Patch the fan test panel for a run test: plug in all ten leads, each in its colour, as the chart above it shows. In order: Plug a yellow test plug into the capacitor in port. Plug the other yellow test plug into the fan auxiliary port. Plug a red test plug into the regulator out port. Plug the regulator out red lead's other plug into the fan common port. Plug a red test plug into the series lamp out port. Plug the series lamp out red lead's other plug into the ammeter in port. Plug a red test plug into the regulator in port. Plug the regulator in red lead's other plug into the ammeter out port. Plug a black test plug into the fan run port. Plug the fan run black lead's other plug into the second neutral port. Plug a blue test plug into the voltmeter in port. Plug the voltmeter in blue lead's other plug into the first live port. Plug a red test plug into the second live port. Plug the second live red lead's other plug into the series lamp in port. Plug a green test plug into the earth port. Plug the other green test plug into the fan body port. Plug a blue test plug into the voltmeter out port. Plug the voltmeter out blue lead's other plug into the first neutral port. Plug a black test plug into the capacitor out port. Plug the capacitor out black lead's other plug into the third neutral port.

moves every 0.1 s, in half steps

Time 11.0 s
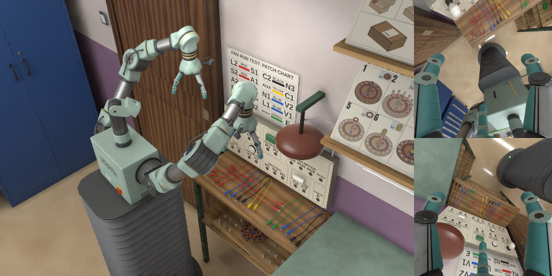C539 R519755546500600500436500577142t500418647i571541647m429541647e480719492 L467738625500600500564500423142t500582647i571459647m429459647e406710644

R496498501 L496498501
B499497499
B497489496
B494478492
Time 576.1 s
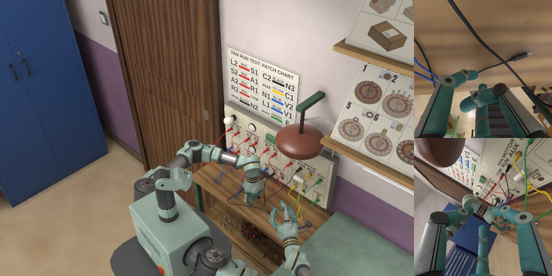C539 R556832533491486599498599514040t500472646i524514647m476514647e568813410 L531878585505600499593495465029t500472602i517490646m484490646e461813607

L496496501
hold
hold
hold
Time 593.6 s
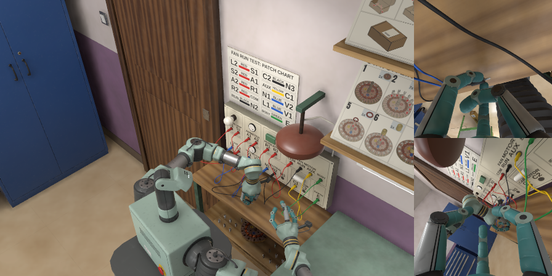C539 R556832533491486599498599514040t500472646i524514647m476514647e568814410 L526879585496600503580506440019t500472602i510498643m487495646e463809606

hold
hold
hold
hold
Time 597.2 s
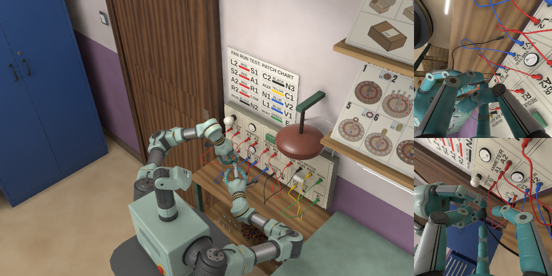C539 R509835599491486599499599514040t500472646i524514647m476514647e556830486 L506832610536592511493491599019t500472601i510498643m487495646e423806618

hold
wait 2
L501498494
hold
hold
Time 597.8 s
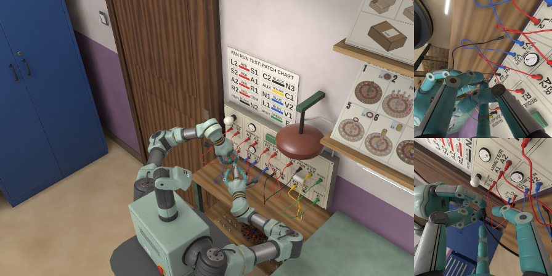C539 R509835599491486599499599514040t500472646i524514647m476514647e556830486 L506833610536592511493491599019t500472601i510498643m487495646e423806618

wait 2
L500496497
hold
Rt500504500i496498500m503498500
R498498501504502499500m504498500
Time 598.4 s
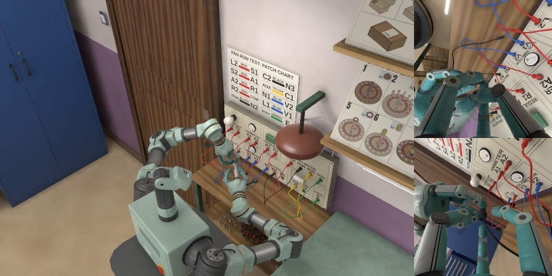C539 R509835599491486599499599514036t500474646i522513647m477513647e556830486 L507833610536593511493491599019t500472602i510498643m487495646e423806618

R497498505509504498500t500504500i496497500m504498500
R496500514515508496500t500504500i496497500m504498500
R494502521521510493500t500504500i496497500m504497500
R494502521521510493500t500504500i495498500m504497500
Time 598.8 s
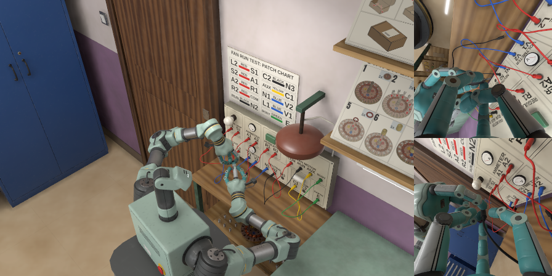C539 R508835601494479598502598521025t500479646i517510647m482510647e554834488 L507832610536593511493491599019t500472601i510498643m487495646e423806618

R494502518519510495500t500504500i495498500m504497500
Rt500504500i495498500m505498500
R498498504t500504500i495497500m505498500
Rt500504500i495497500m505498500
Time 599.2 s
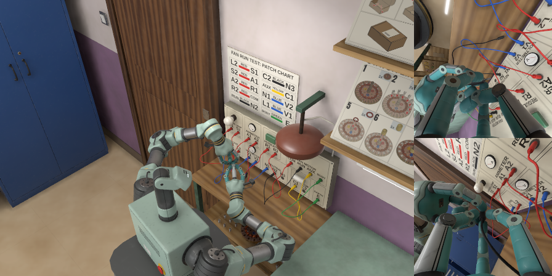C539 R508836603497473596504596527014t500484646i512507647m487508647e549839490 L507833610536593511493491599019t500472601i510498643m487495646e423806618

R499496498502500499500t500504500i495497500m505497500
Rt500504501i495497500m505497500
Rt500501500i498499499m501499499
Rt500508496i488493492m511493493
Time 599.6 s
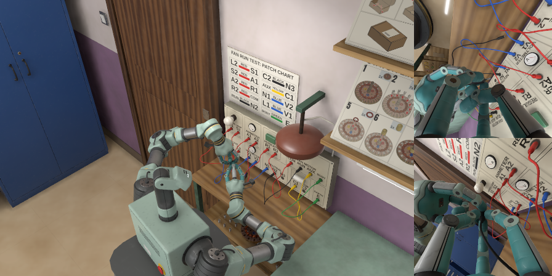C539 R508836604497473596505596527009t500486647i510506648m489506647e549839490 L507832610536593511493491599019t500472601i510498643m488496645e423806618

Rt500517490i478487483m521487484
Rt500523485i472483476m528484477
Rt500519488i476485481m524486482
Rt500515491i481488486m519489487
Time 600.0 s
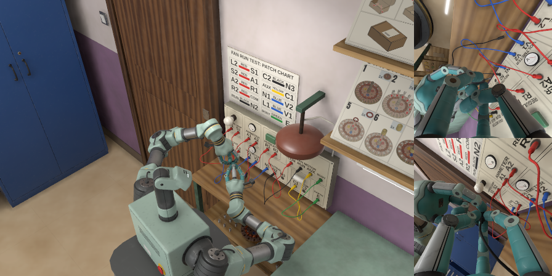C539 R508836604497473596505596527005t500487646i508505646m491506646e549839490 L507832610536593511493491599019t500472601i510498643m488495645e423806618

Rt500514492i481488487m518488487
hold
Rt500515492
Lt500500501i508495499m494497500
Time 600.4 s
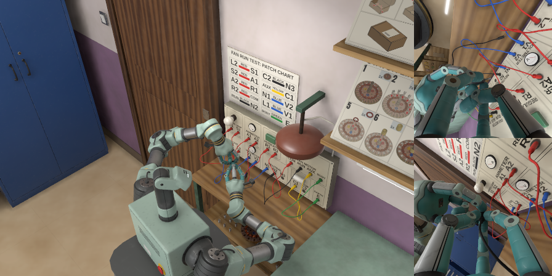C539 R508836604497473596505596527006t500487646i508505646m491506646e549839490 L507832610536593511493491599019t500472602i510498643m488495645e423806618

Lt500500499m491495499
Li508495499
Li508495501m496497501
Li502497503m501499502
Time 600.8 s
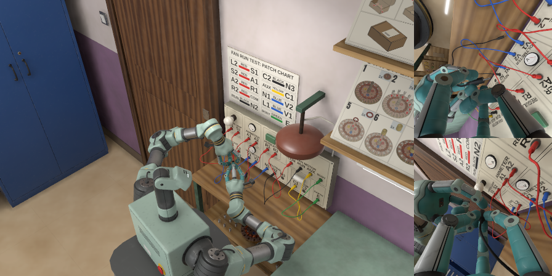C539 R508836604497473596505596527006t500487646i508505646m491506646e549839490 L507832610536593511493491599032t500472601i520492643m480490645e423806618

Li498498503m503500501
Lt500500501i496499503m503500501
Lt500500502
hold
hold
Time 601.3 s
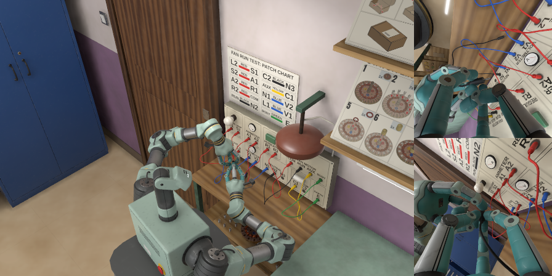C539 R508836604497473596505596527006t500487646i508505646m491506646e549839490 L507832610536593511493491599030t500472602i518491646m483490647e423806618

L498486504
L496476514500502500500
L484464531499512506500
Rt500516491i482487487m518488488 L469464544497526513500
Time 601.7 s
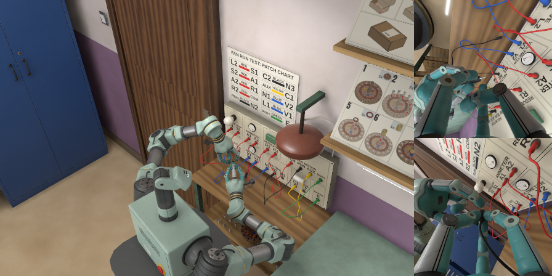C539 R508836604497473596505596527006t500487646i508505646m491506646e549839490 L506830612535593510495491600029t500472602i517490646m483490647e423804619

R499494498500502500500 L444478554494546524500
R497488503 L424498558490566532500
R490468513497508503500e493482526 L405518561487580537500
R482444528495514504500 L395530558486588540500
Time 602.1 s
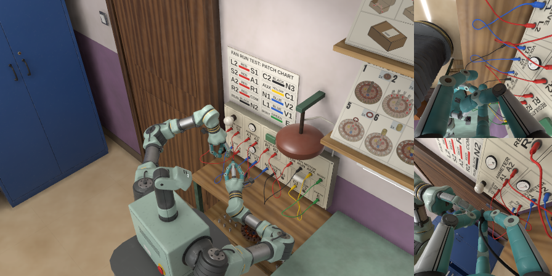C539 R507834605499473596505596527006t500487646i508505646m491506646e549838491 L494830621521598496528498596029t500472602i517490646m483490647e417798619

R472414544492522506500 L391534557486592540500
R464392556488526507500 L390536555488594539500
R462380560488528507500 L390538555490594535500
R466380557488526507500t500517490i481487485m519487486 L388538554491594530500
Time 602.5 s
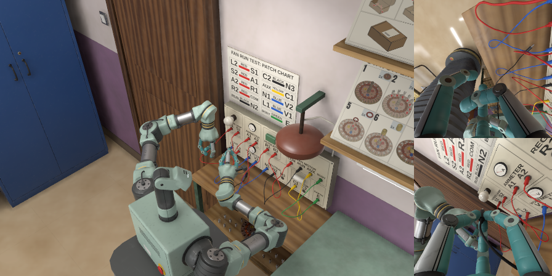C539 R503819613512478597504598521006t500487646i508505646m491506646e543832501 L478836629497599485568513572029t500472603i517490646m483490647e413792619

R479390546494520505500t500519489i478485483m521485484e455436571 L387538555496594527500
R492400535498514504500t500516491i482487487m517488487 L387538552498594523500
R505410525503508500500 L390538549503590519500
R514418520506504501500 L398536546504584515500
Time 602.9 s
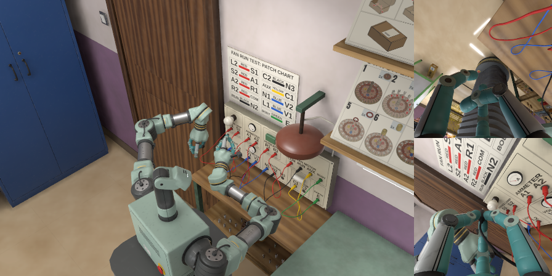C539 R502805619520480596504598520006t500487646i508505646m491505646e538823510 L460842637480597489591523534029t500472602i517490646m483490647e408788618

R516420516507502499500i482488487m517488488 L416528536506568511500
R517422514507500499500 L436520527505552506500
R519422513507500499500 L462510513503532503500
R519422513509500498500 L481504505
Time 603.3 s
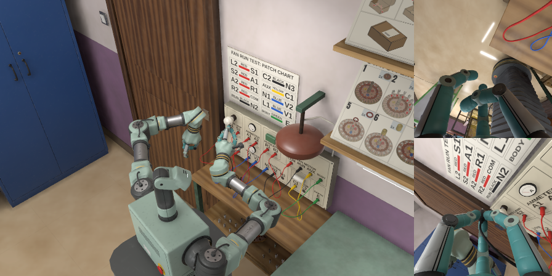C539 R504794622520477595504597523006t500487646i508505646m491505646e538817513 L451846642475597498596525509029t500472603i517490646m483490647e400788617

R519422513
R519422513509500498500
R519422510
R521422506509500498500
